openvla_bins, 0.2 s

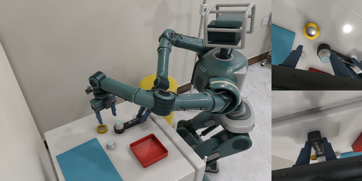R 25 141 1216, -48 82 30, 48 54 -69, 30. L -135 129 1138, 14 84 53, 74 -44 51, 70. Base. Camera 892, -3 -78 -62

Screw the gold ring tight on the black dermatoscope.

128 128 128 128 128 128 37 111 132 131 139 86 113 163 128 128 128
